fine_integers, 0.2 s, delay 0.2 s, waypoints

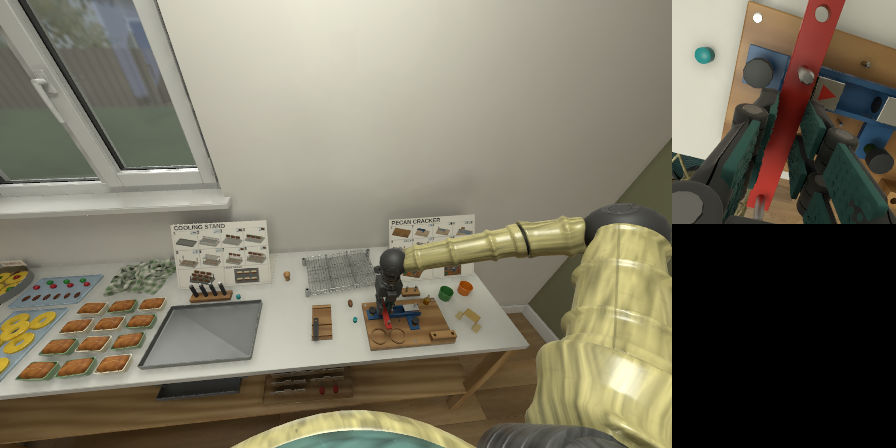R 549 -344 119, 0 1 -100, -22 -98 -1, 19. Base. Camera 134 -27 865, 77 -24 -60, -30 -95 0
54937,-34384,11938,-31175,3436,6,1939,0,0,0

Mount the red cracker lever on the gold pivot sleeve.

51981,-43650,11626,-31225,3732,43,0,13,2,8
